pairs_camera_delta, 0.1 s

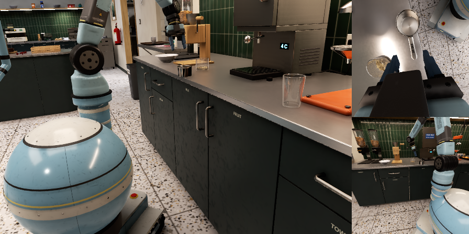R 16 -395 1511, 19 98 2, -96 19 -20, 58. Camera 1133, -4 -94 -33

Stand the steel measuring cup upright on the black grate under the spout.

position x=+1 y=+9 z=+0 rotation rx=-5.0 ry=-1.9 rz=+1.4
